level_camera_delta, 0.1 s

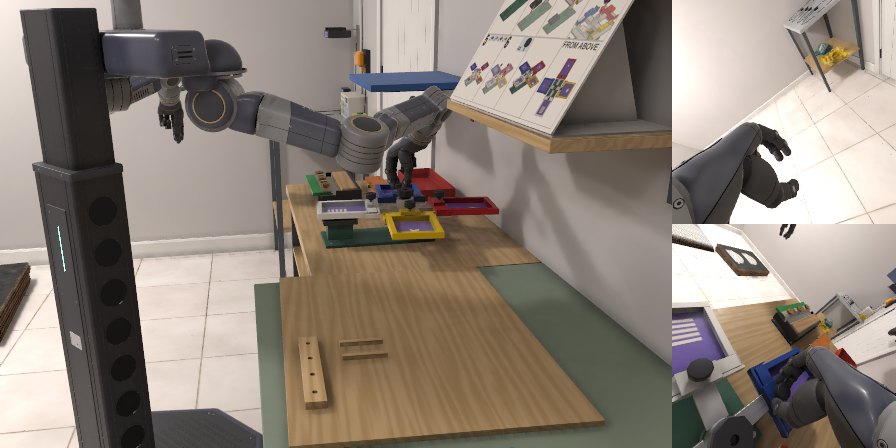R 152 410 1585, 0 100 -1, -51 1 86, 19, tips 15 30 124, 23 63 125, 6 64 125, -10 40 63, -21 39 56. L -508 364 2061, 0 100 -1, 23 -1 -97, 34, tips 15 -22 124, 24 -71 125, 6 -71 125, -10 -41 66, -21 -39 60. Base. Camera 517, -1 31 95, 100 2 0

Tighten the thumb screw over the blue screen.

R499499499500547500485t501508498i500497499m500495499r500500498l500501499 L500500500500500500501t499501500i500500500m500500500r500500499l500500500 B500500500
